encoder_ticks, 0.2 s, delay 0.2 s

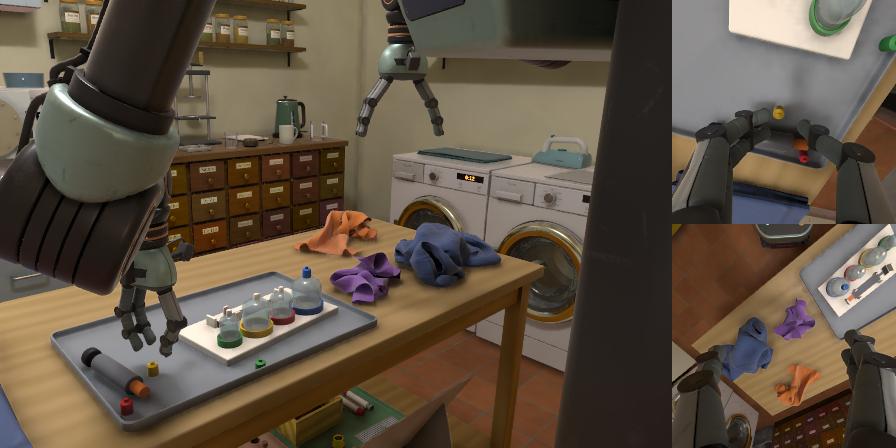R joints 61 -22 47 -11 -110 -74, 642 -27 341, 0 0 -100, 0 100 0, 126, tips 0 -75 146, 12 74 147, -12 74 147. L joints -1 26 90 26 -89 49, 410 394 59, 0 0 -100, -66 -75 0, 29, tips 0 23 145, 12 -22 147, -12 -23 147. Torso joints 886. Base. Camera -309 260 429, 95 -17 -27, -17 -99 2
2746,1798,2580,1922,801,1204,126,0,-75,146,12,74,147,-12,74,147,2032,2349,3076,2349,1036,2601,29,0,23,145,12,-22,147,-12,-23,147,886,0,0,2048

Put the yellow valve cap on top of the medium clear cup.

2746,1798,2580,1923,801,1204,126,0,-75,146,12,74,147,-12,74,147,2030,2347,3073,2344,1043,2598,27,0,21,145,12,-19,147,-12,-19,147,886,0,0,2048
